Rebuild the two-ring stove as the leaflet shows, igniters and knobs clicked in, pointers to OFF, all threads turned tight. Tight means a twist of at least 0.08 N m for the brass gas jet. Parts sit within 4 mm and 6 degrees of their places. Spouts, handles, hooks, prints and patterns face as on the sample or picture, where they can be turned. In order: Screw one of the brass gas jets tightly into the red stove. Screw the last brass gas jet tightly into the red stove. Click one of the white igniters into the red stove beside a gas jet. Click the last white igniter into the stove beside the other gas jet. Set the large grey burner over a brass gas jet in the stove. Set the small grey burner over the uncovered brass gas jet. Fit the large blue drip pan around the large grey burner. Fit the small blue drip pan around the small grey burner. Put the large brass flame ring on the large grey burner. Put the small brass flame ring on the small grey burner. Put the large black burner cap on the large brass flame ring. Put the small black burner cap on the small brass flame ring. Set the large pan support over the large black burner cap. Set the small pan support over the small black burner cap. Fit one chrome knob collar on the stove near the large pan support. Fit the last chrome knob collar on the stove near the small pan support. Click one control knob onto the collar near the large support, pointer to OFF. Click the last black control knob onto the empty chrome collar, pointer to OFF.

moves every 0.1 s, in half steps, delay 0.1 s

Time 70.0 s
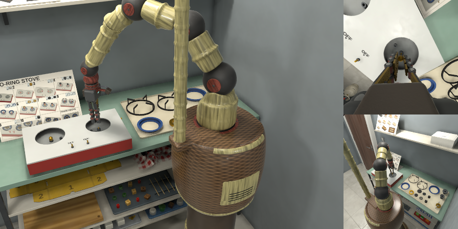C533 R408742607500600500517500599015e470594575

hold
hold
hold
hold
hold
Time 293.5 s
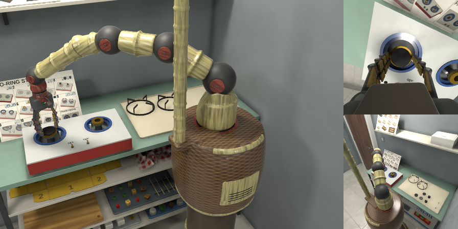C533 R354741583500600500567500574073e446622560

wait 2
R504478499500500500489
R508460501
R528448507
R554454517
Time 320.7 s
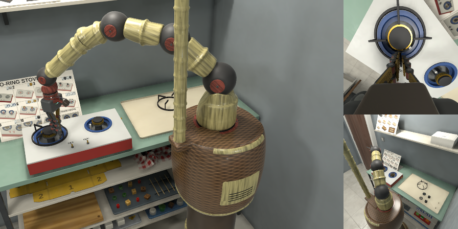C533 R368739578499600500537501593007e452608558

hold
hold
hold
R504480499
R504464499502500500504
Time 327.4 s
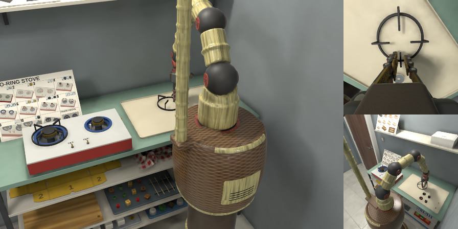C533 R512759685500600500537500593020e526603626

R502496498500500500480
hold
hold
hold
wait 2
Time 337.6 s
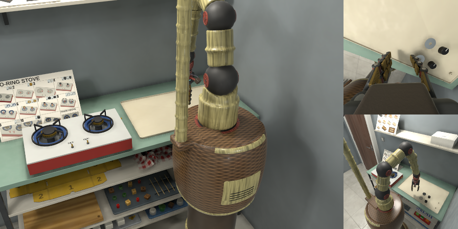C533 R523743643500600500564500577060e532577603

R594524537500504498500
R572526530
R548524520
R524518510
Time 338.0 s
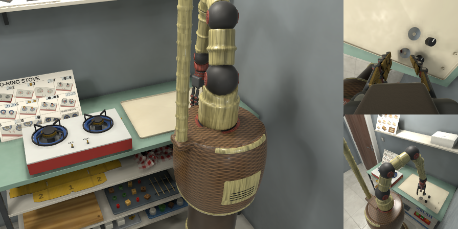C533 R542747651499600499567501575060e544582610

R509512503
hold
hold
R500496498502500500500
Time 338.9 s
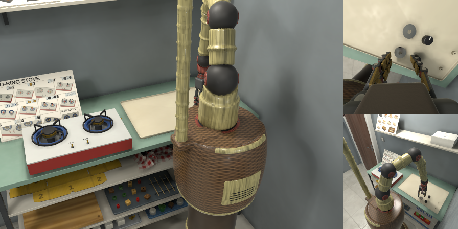C533 R545751652500600500567500575060e546585612

hold
hold
R497498496
hold
R497498496
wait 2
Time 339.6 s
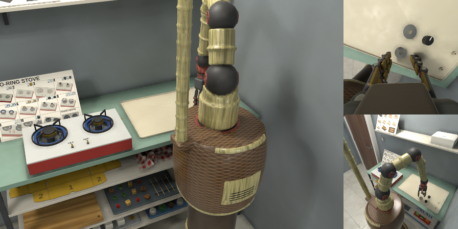C533 R544751652500600500567500575060e545585612

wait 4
R500512498
R499528496
R499544496
R500546498
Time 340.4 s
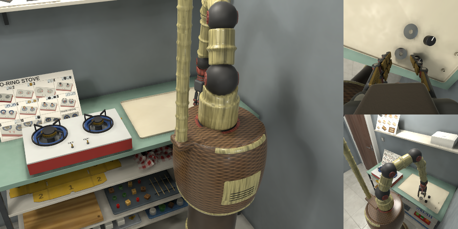C533 R544754652500600500567500575060e545588614

R499542496
R501530496
R500516498
R500508498
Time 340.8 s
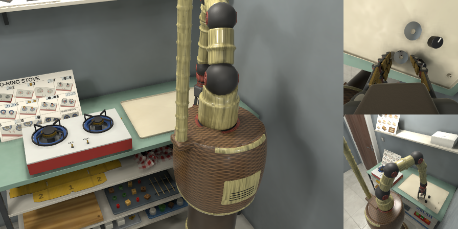C533 R544763652500600500567500575060e545595618

R500502498
hold
hold
R500496498500500500479
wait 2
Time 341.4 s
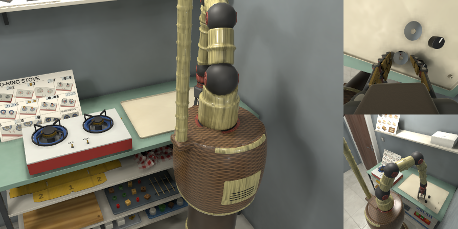C533 R544764652500600500567500575060e545596619

hold
hold
hold
hold
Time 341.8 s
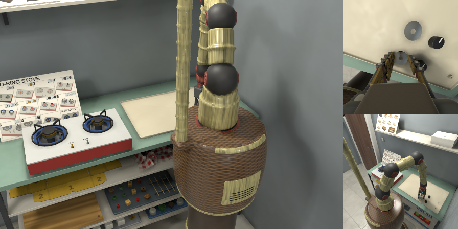C533 R544764652500600500567500575046e545596619

R500498498500500500492
hold
Re501500516
hold
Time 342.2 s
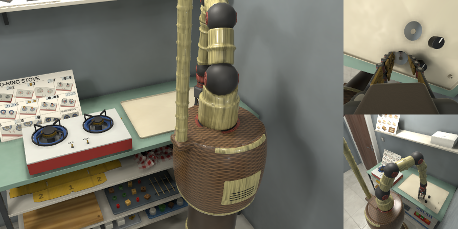C533 R544764652500600500567500575046e545596619

hold
hold
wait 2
R497482496
R493468493
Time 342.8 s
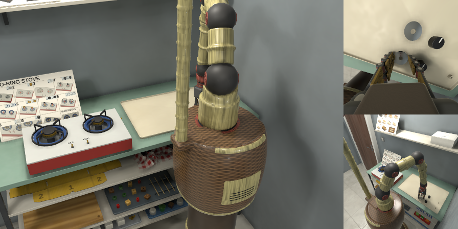C533 R544764652500600500567500575046e545596620

R473456482
R451456466
R425458452
R409464445
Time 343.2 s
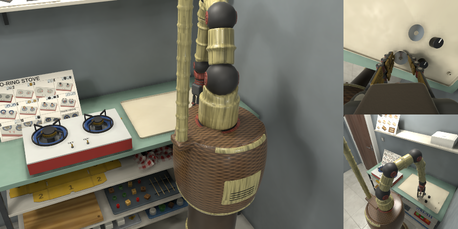C533 R539757649500600500567499575046e541589615

R400468440
R400472438498500502500
R400474438
R402474440
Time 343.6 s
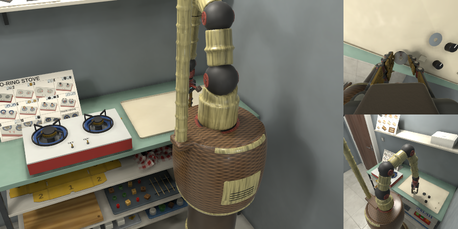C533 R520751638501600501567499575046e528583606

R402474440
R400474440
R400474438
R400474440
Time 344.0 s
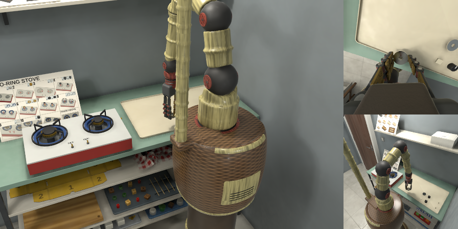C533 R500746626501600501567499575046e515578596

R402474440
R402474440
R402474440
R400474440
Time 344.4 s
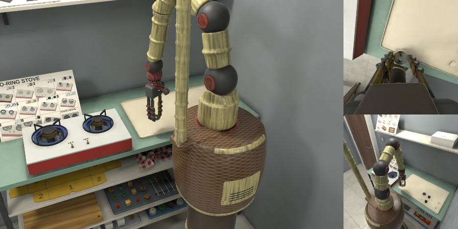C533 R479742614501600501567499575046e504575585

R400474440
R401474442
R402474440
R400474440
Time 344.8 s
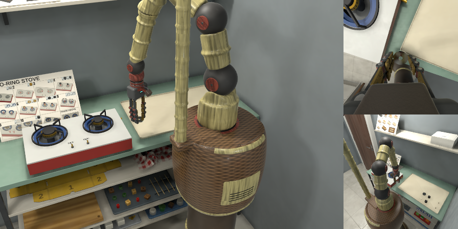C533 R459737602500600501567499575046e495573575

R400474440
R400474440
R400474440
R400472440
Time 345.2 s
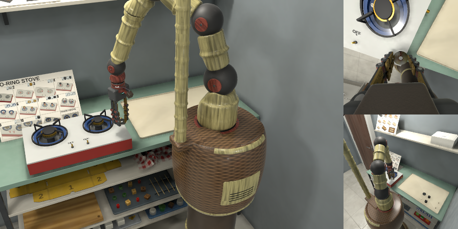C533 R441733592500600500567499575046e487573566

R400472440
R400474440
R400474440
R402476440
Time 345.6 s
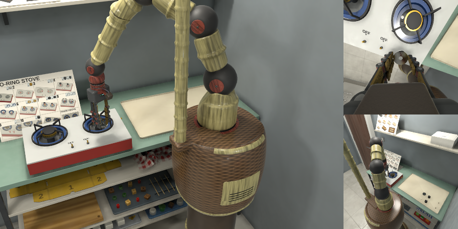C533 R418728579500600500567500575046e479575558

R402484440
R405496441
R414518448
R430538457500500502500
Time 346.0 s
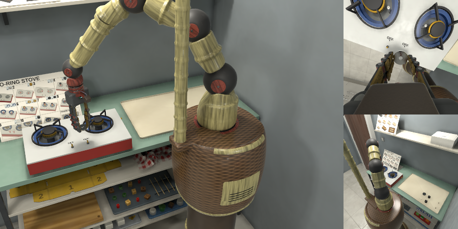C533 R398725567500600500567500575046e470581551

R456548471
R479546485
R497532496
R504516499
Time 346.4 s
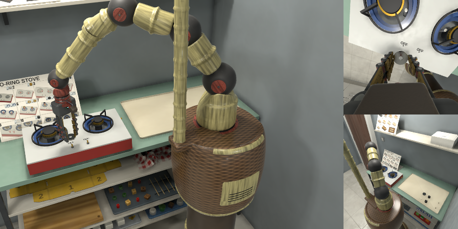C533 R387733561501600500567499575046e462591548

hold
hold
hold
hold
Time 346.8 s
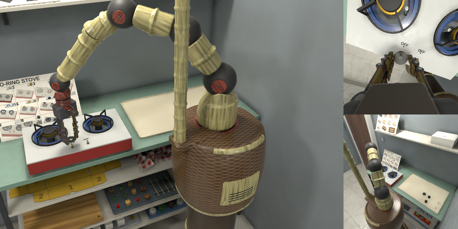C533 R387736560500600500567500575046e461592548

R502498500
hold
hold
hold
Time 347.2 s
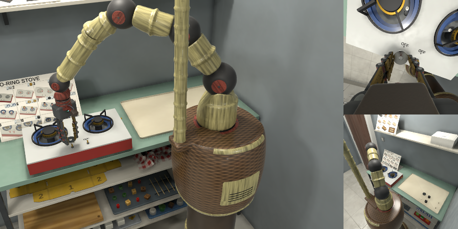C533 R387737560500600500567500575046e460593548

hold
hold
hold
R506494501
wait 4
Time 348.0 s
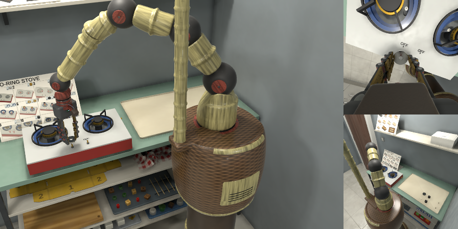C533 R387736561500600500567500575046e461592549

hold
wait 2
R504510497
R502526498
R504538497
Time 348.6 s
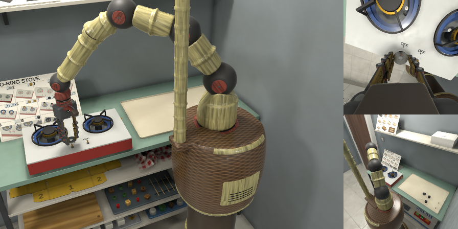C533 R387738561500600500567500575046e461593548

R502534498500500500500
R504524499
R502514500
R504506499
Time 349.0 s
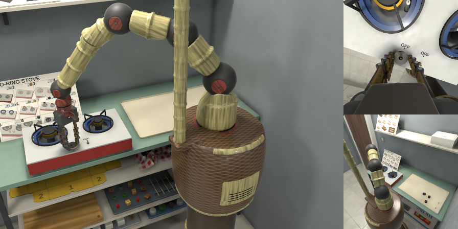C533 R387745560500600500567500575046e458598549

R504506499
hold
hold
hold
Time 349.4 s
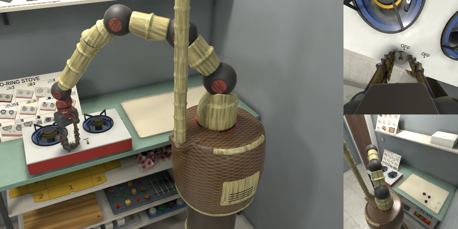C533 R387747561500600500567500575046e457599549

hold
R504496497500500500510
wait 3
R504496499
hold
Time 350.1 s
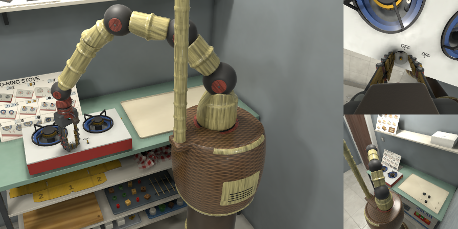C533 R387747560500600500567500575047e457599549

hold
hold
R502478500
R504458499500500500504
R509432505
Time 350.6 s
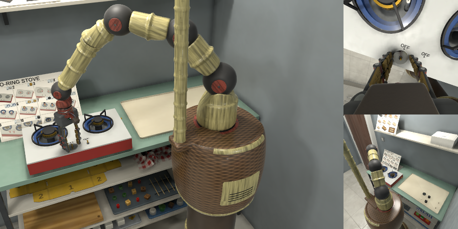C533 R387746561500600500567500575056e457599549

R522422512
R542422531
R565438548
R584462561
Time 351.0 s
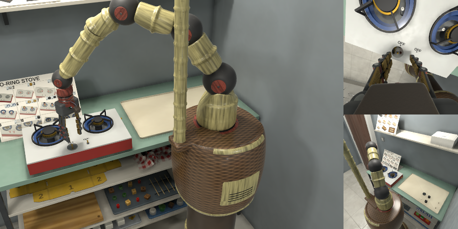C533 R391732563500600500567500575060e464588550

R591482565
R595498567
R593504567
R593508567
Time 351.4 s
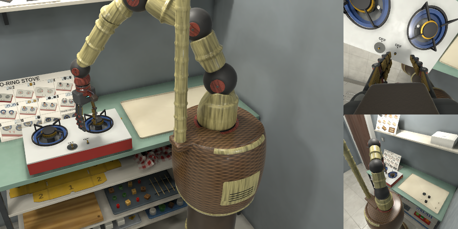C533 R408728576500600500567501575060e475579557

R593506567
R595508567
R595508567
R595508567
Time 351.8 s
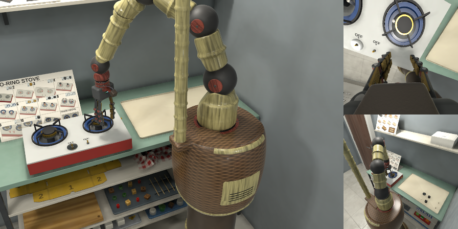C533 R424729588500600499567501575060e483575564

R593506569
R593506569
R593508567
R593508567
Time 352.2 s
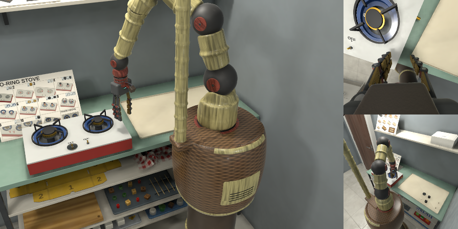C533 R445732604500600499567501575060e491574573

R593508567
R593508567
R593508569
R593508569
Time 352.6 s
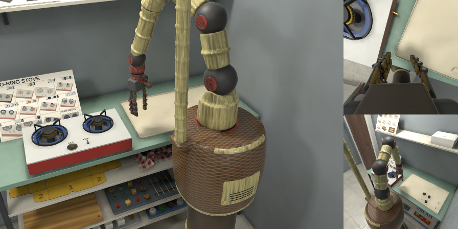C533 R464734617500600499567501575060e500573582

R593506569
R593506569
R593508569
R593508569
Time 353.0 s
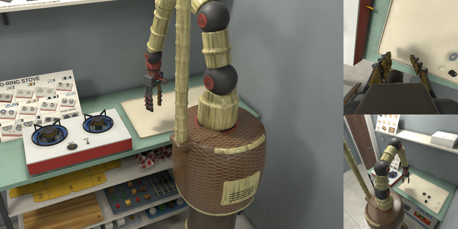C533 R482736631500600499567501575060e510574591

R593508569
R593508569
R593510567500500500500
R593508569
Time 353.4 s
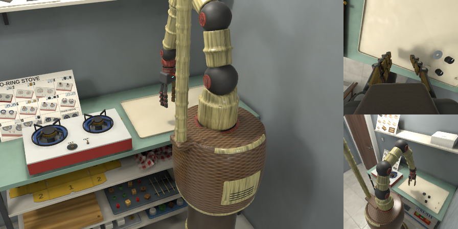C533 R501739645500600499567501575060e520577600

R593508569
R592510571
R591516567
R584524565
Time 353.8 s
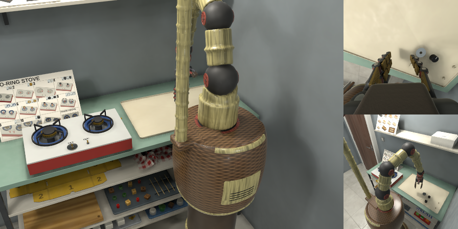C533 R520741659499600499566501575060e532581609

R575532556
R554536541
R533536525
R514526510
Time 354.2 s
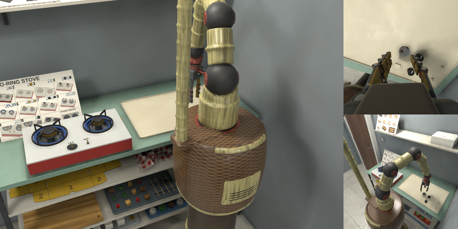C533 R535747670499600499567502575060e540588617

R502514502
hold
hold
hold
